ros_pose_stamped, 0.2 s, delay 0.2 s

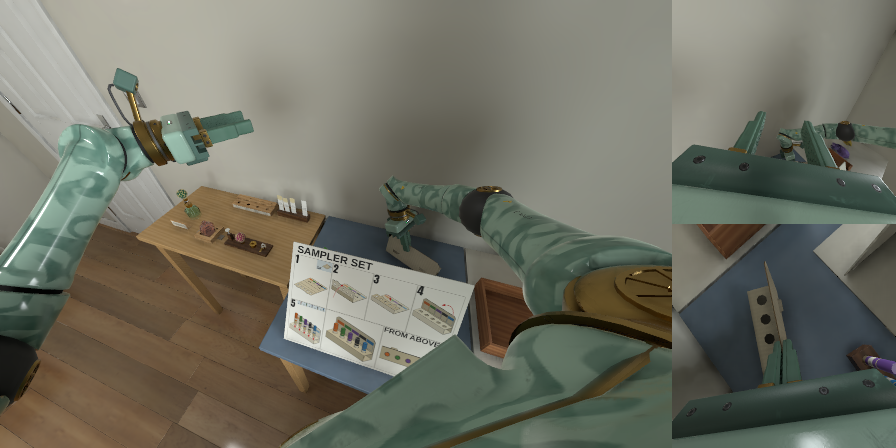R 424 -480 99, -42 -13 -90, -29 96 0, 1. L 566 -83 537, 7 -100 3, -100 -7 5, 50. Base. Head -28 45. Camera 108 -38 698, 62 -33 -71, -47 -88 0
right_pose: {position: {x: 0.4243, y: -0.4803, z: 0.0994}, orientation: {x: 0.140, y: -0.964, z: 0.034, w: 0.224}}
right_gripper: {position: 0.0007}
left_pose: {position: {x: 0.5661, y: -0.0834, z: 0.5366}, orientation: {x: 0.522, y: -0.460, z: 0.514, w: 0.502}}
left_gripper: {position: 0.0503}
base: {forward: 0.0000, left: 0.0000, turn_left: 0.000}
head: {pan: -0.488, tilt: 0.785}

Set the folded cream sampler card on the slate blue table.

right_pose: {position: {x: 0.4240, y: -0.4803, z: 0.0900}, orientation: {x: 0.140, y: -0.964, z: 0.035, w: 0.224}}
right_gripper: {position: 0.0000}
left_pose: {position: {x: 0.5658, y: -0.0834, z: 0.5367}, orientation: {x: 0.522, y: -0.460, z: 0.514, w: 0.502}}
base: {forward: 0.0002, left: 0.0000, turn_left: 0.000}
head: {pan: -0.487, tilt: 0.785}
